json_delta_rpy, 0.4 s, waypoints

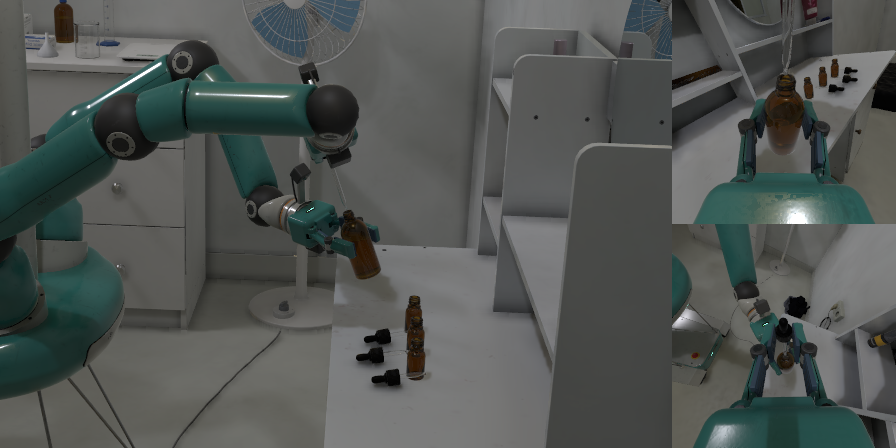R 585 -128 233, -4 88 -47, 91 23 34, 21. L 641 -116 83, 70 -71 1, -68 -67 -28, 43. Camera 624 -1796 685, -1 95 -32, 100 2 3

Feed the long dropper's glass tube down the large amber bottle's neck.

{"right": {"position": {"x": 12.5, "y": 2.5, "z": -40.3}, "rotation": {"roll": -0.6, "pitch": -2.5, "yaw": -0.5}, "grip": 0.00}, "left": {"position": {"x": 0.0, "y": -0.1, "z": 0.3}, "grip": 0.34}}
